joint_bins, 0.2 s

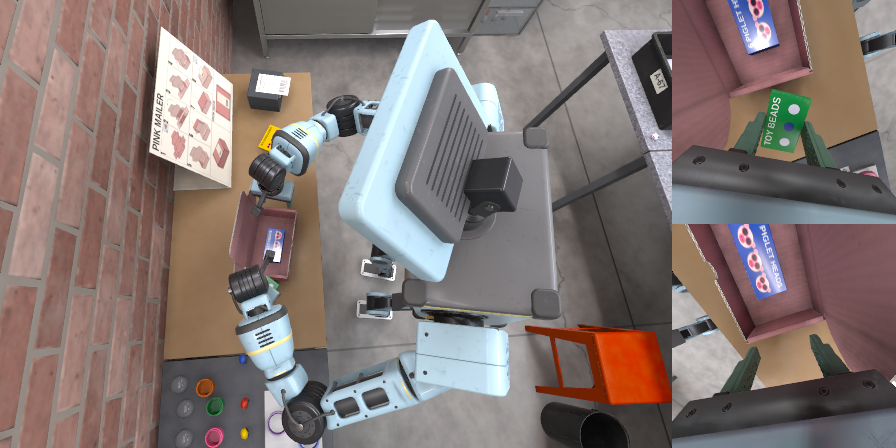R joints 73 24 -58 98 59 -107 153, 479 -123 109, 1 0 -100, 100 -6 1, 70. L joints 77 32 -64 102 66 -102 122, 470 151 112, 0 -1 -100, -87 48 0, 50. Torso joints 470. Base. Camera 309 223 1092, -2 -29 -96, -99 -12 6

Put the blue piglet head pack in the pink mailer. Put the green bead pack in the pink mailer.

124 149 136 134 135 129 120 162 136 108 117 118 127 130 168 114 128 128 128 128
